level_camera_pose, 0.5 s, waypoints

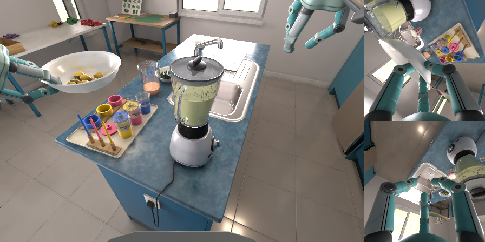R 261 137 409, 13 93 35, -94 0 34, 33, tips 0 -25 147, 21 12 146, -21 12 146. L -297 215 348, 41 70 59, -40 72 -57, 0, tips 0 6 146, 5 -7 145, -5 -7 146. Base. Head 0 43. Camera 644, 0 68 73, 100 0 0
R565534352513593535406500534033t500500500i500500500m500500500 L426554337541570559460572443000t500500500i500500500m500500500 B500500500 E500500

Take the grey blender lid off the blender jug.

Rt500499500 L426554337542569559460573444055t500464469i462526453m539526451 B500462522
